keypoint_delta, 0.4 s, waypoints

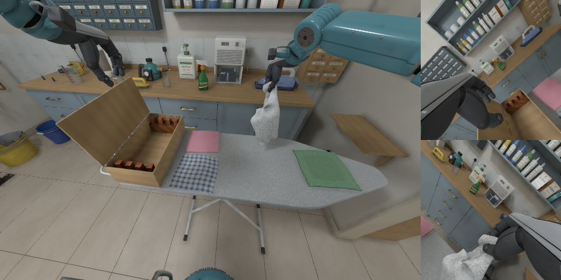R 224 218 519, 0 100 8, 1 -8 100, 0, tips 16 42 123, 21 56 124, 4 55 124. L -256 130 389, 3 98 20, -9 20 -98, 36, tips 15 -21 124, 21 -72 126, 4 -72 125. Base. Head 6 43. Camera 1397, 0 68 73, 100 0 0

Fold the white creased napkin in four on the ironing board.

R498532496500501502500500502t501512495i499490496m500496498 L500500500500501496501499504t501499500i500500500m500500500
